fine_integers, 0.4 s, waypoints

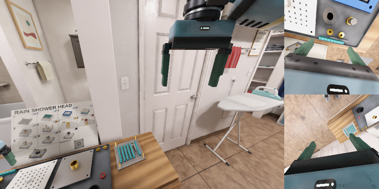R 418 -106 487, 0 0 -100, 0 100 0, 110. L 443 691 72, -1 1 -100, -39 92 1, 110. Base. Camera 181 3 543, 93 3 -36, 3 -100 0
41847,-10627,48729,-9,31393,41,11000,44309,69119,7216,6165,-30758,-128,10951,0,0,0

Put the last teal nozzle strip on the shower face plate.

41855,-10637,48691,-10,31399,38,11000,44210,69085,5413,6170,-30754,-152,10951,-1,0,0
